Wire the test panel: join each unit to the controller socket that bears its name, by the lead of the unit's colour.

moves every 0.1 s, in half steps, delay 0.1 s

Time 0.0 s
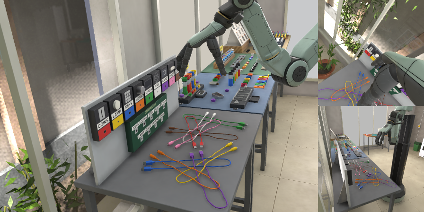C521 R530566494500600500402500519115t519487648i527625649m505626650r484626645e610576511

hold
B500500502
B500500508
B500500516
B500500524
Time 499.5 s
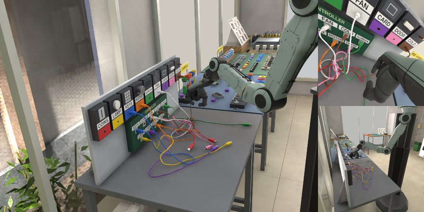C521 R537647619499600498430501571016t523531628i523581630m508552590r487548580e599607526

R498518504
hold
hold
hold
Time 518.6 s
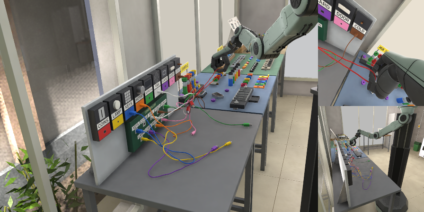C521 R577620676498600502420497560000t520550629i526561630m508554576r487552568e611572573

R472464448506496511500
R481446446507498512500
R485436445507500515500
R490428444507500515500
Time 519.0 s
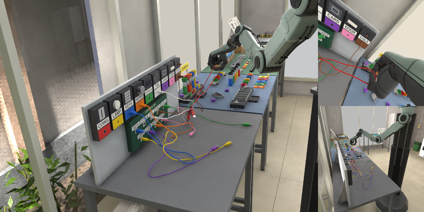C521 R571610665490599509419487558000t520550629i526561630m508554576r487552568e611584563

R490424441509498514500
R489422439510498515500
R488424438508500516500
R485426435508498516500
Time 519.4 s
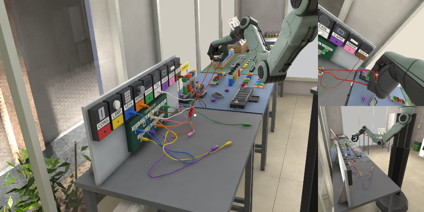C521 R569596654481597516421475556000t520550629i526561630m508554576r487552568e612590557

R481430433508498516500
R477434428508498516500
R474436428508498516500
R473436426508500516500
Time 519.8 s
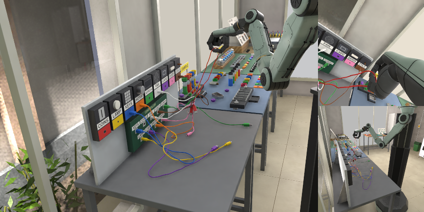C521 R564578638468592524425460553000t520550629i526561630m508554576r487552568e612597548

R475436425508500516500
R477438428508498516500
R477442434510498515500
R481454448507498512500
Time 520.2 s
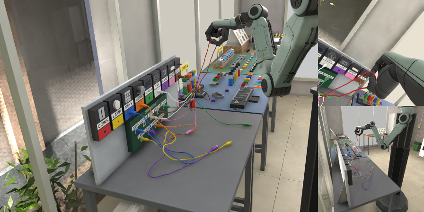C521 R558564622458585531431448550000t520550629i526561630m508554576r487552568e611601542

R488470463504498507500
R495484481
R498494494500500503500
hold
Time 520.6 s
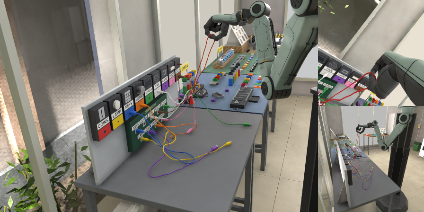C521 R556559616454582534433443548000t520550629i526561630m508554576r487552568e611601541

hold
hold
R506492501
R511484501
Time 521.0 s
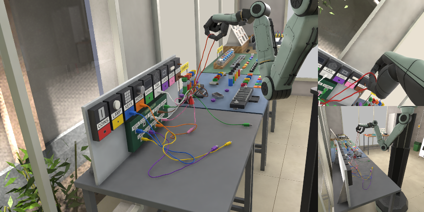C521 R556558616454582534433443548000t520550629i526561630m508554576r487552568e611601541

R518472503
R521466503
R518472503
R514480501
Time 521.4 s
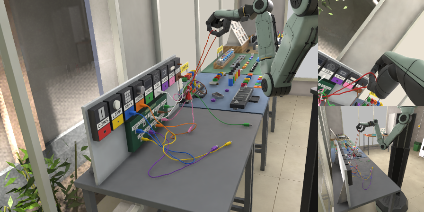C521 R559553617453582534433443548000t520550629i526561630m508554576r487552568e612599545

hold
hold
hold
R507490499
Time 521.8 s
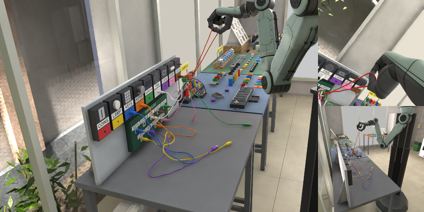C521 R560551617453582534433443548000t520550629i526561630m508554576r487552568e613598547

R513482500
R520472502
R524464504
R523466502
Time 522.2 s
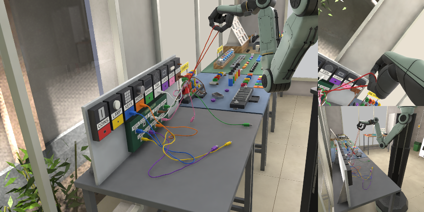C521 R562548617454582534433443548000t520550629i526561630m508554576r487552568e615595551

R521472501
hold
R512486498
hold
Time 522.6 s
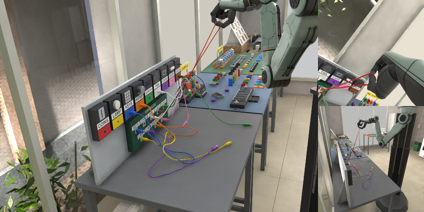C521 R564545618454582533433443548000t520550629i526561631m508554576r487552568e615593553

hold
hold
hold
hold
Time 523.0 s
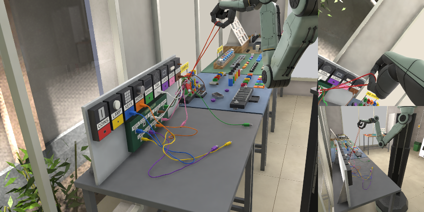C521 R564545618454582533433443548000t520550629i526561631m508554576r487552568e615593553

hold
hold
hold
hold
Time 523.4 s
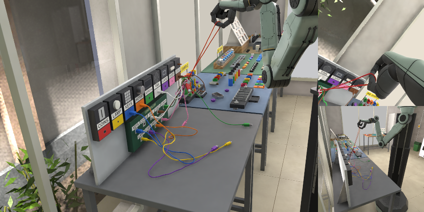C521 R564545618454582533433443548000t520550629i526561631m508554576r487552568e615593553

hold
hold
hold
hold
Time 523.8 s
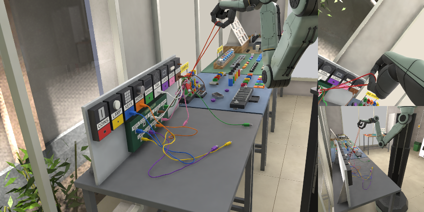C521 R564545618454582533433443548000t520550629i526561631m508554576r487552568e615593553

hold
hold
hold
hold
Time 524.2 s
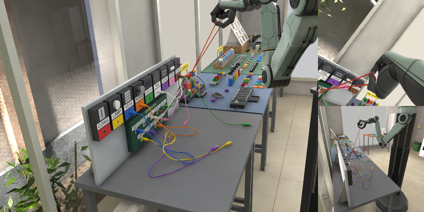C521 R564545618454582533433443548000t520550629i526561631m508554576r487552568e615593553

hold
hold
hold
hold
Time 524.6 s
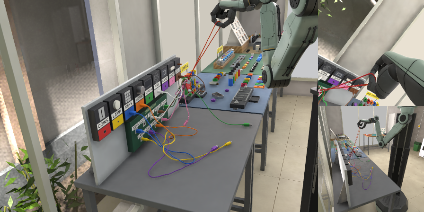C521 R564545618454582533433443548000t520550629i526561631m508554576r487552568e615593553

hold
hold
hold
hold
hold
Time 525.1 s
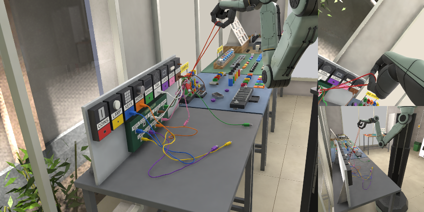C521 R564545618454582533433443548000t520550629i526561631m508554576r487552568e615593553

R509490498
R505498496
R498508494
R485522491499498498500
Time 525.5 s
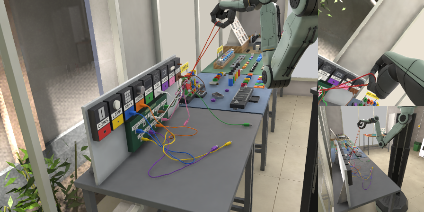C521 R564545618454582534433443548000t520550629i526561631m508554576r487552568e615594553

R474538490497498497500
R465550490497500497500
R460556486497502497500
R460558476498504494500
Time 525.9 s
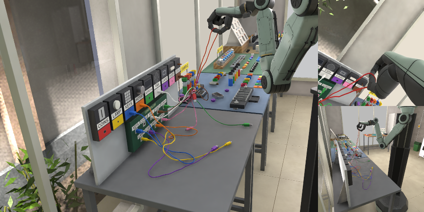C521 R558555616455583532432445548000t520550629i526561631m508554576r487552568e611600544

R458558465499508493500
R452562451501516489500
R448564440501520486500
R451562437500520484500
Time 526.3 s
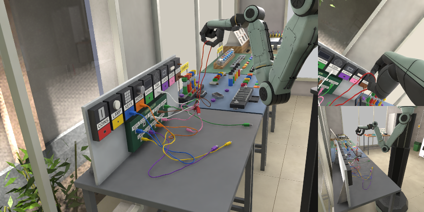C521 R549567609462586535433449553000t520550629i526561631m508554576r487552568e606605532

R455556442500518484500
R457554445500518484500
R460552448501518486500
R458552446501516486500
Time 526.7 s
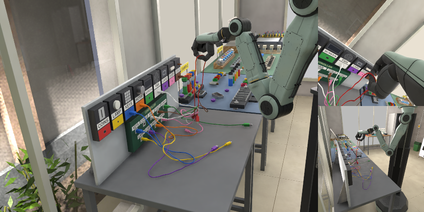C521 R539580596478589539436456563000t520550629i526561631m508554576r487552568e602611514

R458550439499514486500
R457550435499514486500
R459546428498512488500
R459542422498510488500
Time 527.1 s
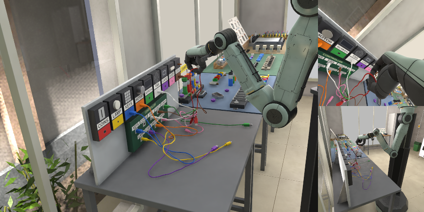C521 R529593580494591541440464571000t520550629i526561631m508554576r487552568e602613501

R460542417498510488500
R459542412497510490500
R458542411497508490500
R458542411495508488500
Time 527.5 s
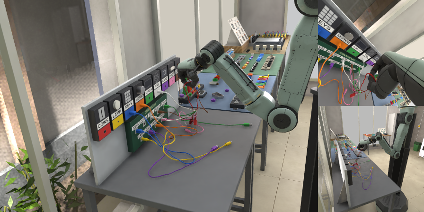C521 R521602561505591540443469576000t520550629i526561631m508554576r487552568e601613495

R462542412497506490500
R466542414499502493500
R471544415501500494500
R475544417501500494500
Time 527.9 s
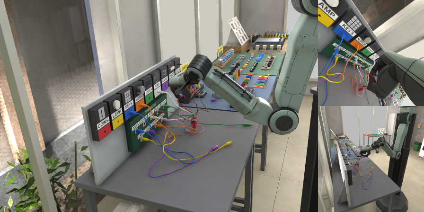C521 R513612542512591540444473579000t520550629i526561631m508554576r487552568e598613491

R477542418
R476540421500498497500
R482532437502498496500
R488520458
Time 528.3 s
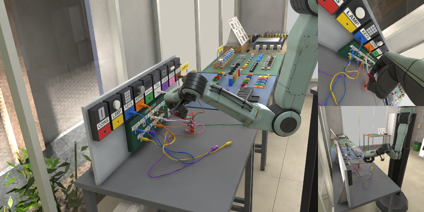C521 R508620526515590541443474578000t520550629i526561631m508554576r487552568e598613489

R495510478
R498504494
hold
hold
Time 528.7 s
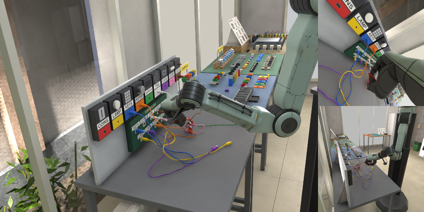C521 R507623520516589542443474578000t520550629i526561631m508554576r487552568e597613487

hold
R499500493
R496502485500498500500
R491504474498496501500
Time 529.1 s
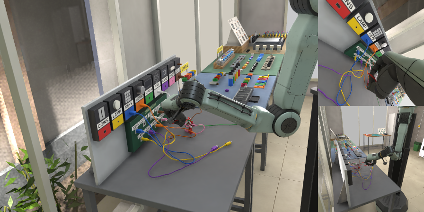C521 R506623519515590541442474578000t520550629i526561631m508554576r487552568e596613487

R489506465
R488508460497496503500
R487508462497496503500
R490506472498496501500
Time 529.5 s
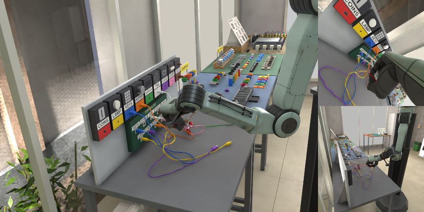C521 R504625512513590541441474576000t520550629i526561631m508554576r487552568e595613486

R494504484
R498502491
hold
hold
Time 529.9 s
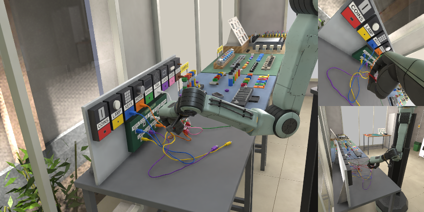C521 R503626508512591540440474576000t520550629i526561631m508554576r487552568e595612485

hold
R498500494
R496502485498498501500
R491506474
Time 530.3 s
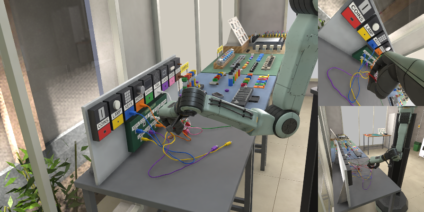C521 R502626507512591540440474576000t520550629i526561631m508554576r487552568e594612484

R489508465498496504500
R487506459498494504500
R487506462
R490506472498498501500
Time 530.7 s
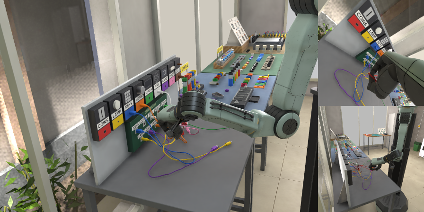C521 R500628499509591540438474574000t520550629i526561631m508554576r487552568e593612482

R495504481
R498502491498498501500
R500500497
hold
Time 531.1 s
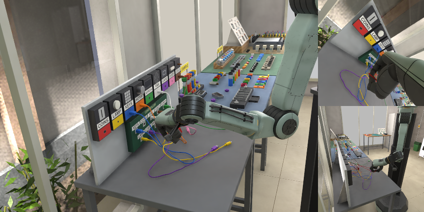C521 R499629496508592539437474573000t520550629i525561631m508554576r487552568e593612482

hold
hold
hold
R498498494
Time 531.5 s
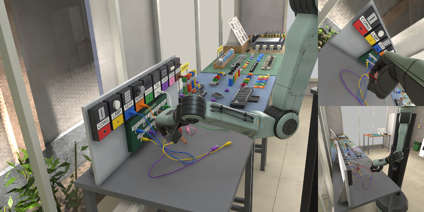C521 R499629496507592539437474573000t520550629i525561631m508554576r487552568e593612482

R497498487
R498500481
R496500480
R495498481
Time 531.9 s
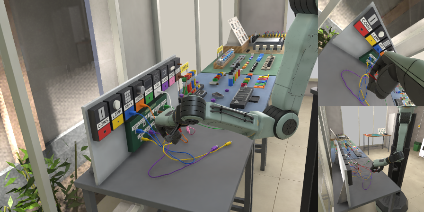C521 R498629493507592539437474573000t520550629i525561631m508554576r487552568e592611481

R497498484
hold
R500500497
hold
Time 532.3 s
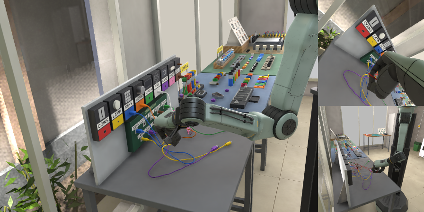C521 R498628491507592539437474573000t520550629i525561631m508554576r487552568e591611480

R499500498
hold
R500500497
R499500493
R497500487
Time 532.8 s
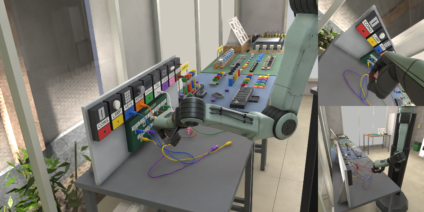C521 R498629491507592539437474574000t520550629i525561631m508554576r487552568e591611480

R496498480
R497498477
R496500480
R496500485
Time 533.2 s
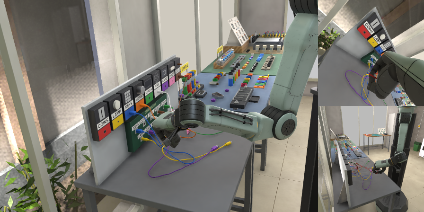C521 R497629487507592539437474573000t520550629i525561631m508554576r487552568e589610478

R498498491
hold
hold
hold
